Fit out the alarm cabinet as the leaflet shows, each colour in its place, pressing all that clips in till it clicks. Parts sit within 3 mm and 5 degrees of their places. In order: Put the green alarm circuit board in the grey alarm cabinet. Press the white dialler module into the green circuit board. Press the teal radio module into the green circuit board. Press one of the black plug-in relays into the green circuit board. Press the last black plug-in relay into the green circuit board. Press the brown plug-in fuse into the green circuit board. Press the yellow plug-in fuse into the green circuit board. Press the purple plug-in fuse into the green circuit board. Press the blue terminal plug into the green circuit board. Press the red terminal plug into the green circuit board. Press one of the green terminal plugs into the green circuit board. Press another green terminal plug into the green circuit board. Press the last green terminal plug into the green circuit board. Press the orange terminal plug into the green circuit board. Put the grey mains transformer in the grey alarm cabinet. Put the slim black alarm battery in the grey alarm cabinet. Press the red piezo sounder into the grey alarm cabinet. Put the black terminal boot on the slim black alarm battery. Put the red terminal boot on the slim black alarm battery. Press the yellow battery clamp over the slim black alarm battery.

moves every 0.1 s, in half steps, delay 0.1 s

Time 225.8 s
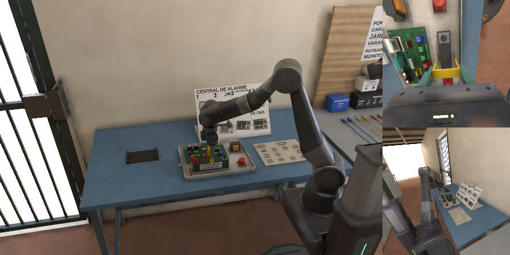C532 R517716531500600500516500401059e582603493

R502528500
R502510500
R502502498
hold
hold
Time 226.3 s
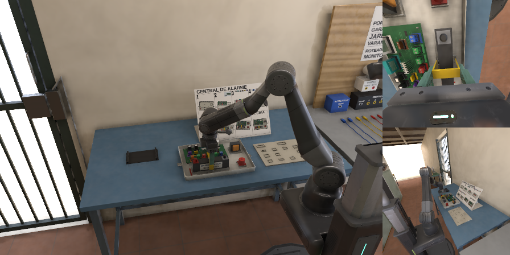C532 R517723531500600500517500401059e578605494

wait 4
R504500501
hold
R502498498
hold
R502500500
R502508500
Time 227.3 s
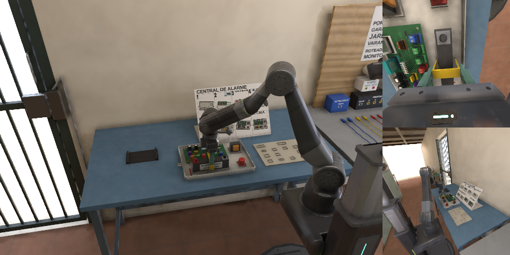C532 R517723531500600500517500401059e578605494

R500516498
R500520498
R502518498
R502516500
R502516500
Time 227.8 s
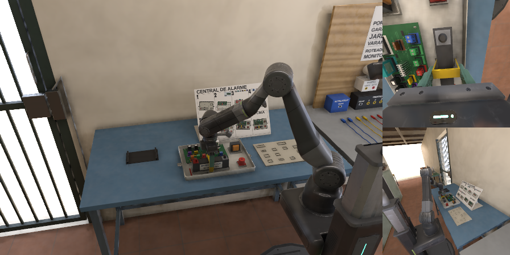C532 R517727531500600500517500401059e576607495

R502510500
hold
hold
R502502498
R502496498
hold
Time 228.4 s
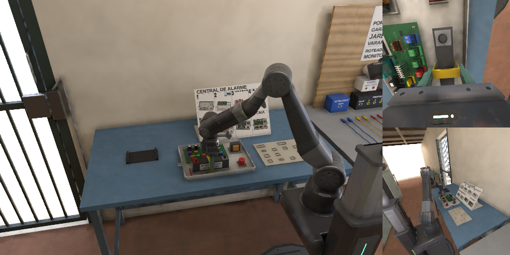C532 R517728531500600500517500401059e576607495

hold
hold
R502496498500500500515
hold
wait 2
R500492500
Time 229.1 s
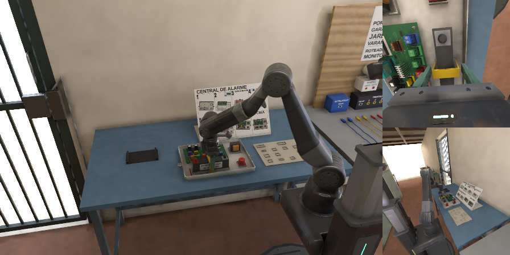C532 R518728531500600500517500401074e576607495

R500480500
R502460500
R504438499
R504426493
R503424484
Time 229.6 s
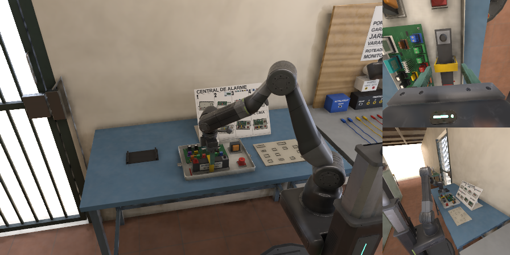C532 R518720531500600500517500401074e580604493

R506428471
R509436457
R509448455
R507466467
R504482482
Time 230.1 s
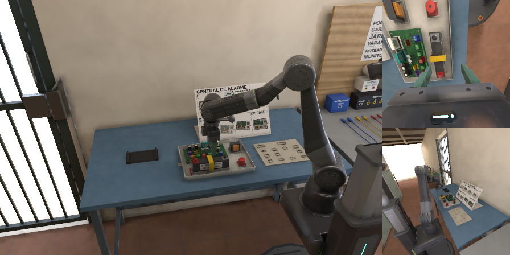C532 R519701522500600500517500401074e592597487

R503492495
hold
hold
hold
hold
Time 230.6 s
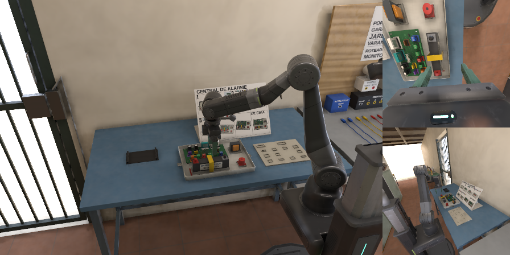C532 R519699520500600500517500401074e594597486

hold
hold
hold
hold
hold
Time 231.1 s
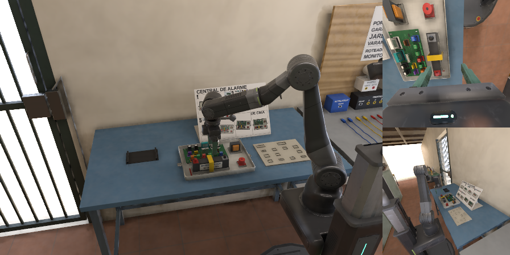C532 R519699520500600500517500401074e594597486

done
